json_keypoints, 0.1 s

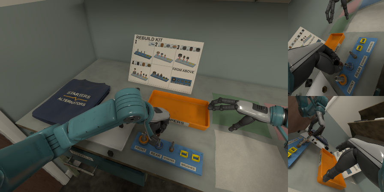R 574 -132 139, 12 56 -82, 18 80 57, 96, tips 15 -12 123, 21 106 124, 4 106 125. L 448 82 115, 0 0 -100, -90 44 1, 18, tips 15 -30 124, 21 -62 126, 4 -63 125. Base. Head 20 41. Camera 157 29 544, 71 26 -66, 34 -94 0
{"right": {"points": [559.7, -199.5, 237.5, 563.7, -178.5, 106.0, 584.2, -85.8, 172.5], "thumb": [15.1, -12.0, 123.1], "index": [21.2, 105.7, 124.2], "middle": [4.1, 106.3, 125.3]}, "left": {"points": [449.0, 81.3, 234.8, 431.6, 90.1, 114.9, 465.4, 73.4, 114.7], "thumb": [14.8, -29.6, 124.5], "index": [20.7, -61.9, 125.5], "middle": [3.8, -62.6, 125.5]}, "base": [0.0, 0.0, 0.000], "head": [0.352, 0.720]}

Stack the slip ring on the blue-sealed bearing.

{"right": {"points": [559.6, -199.4, 237.6, 563.6, -178.3, 106.0, 584.1, -85.6, 172.6], "thumb": [15.0, -12.0, 123.1], "index": [21.2, 105.6, 124.3]}, "left": {"points": [450.1, 71.8, 219.7, 439.6, 77.0, 99.7, 460.3, 66.9, 99.7], "thumb": [16.6, -42.9, 120.6], "index": [20.5, -52.9, 122.6], "middle": [4.2, -59.1, 124.0]}, "base": [0.0, -0.2, 0.000]}
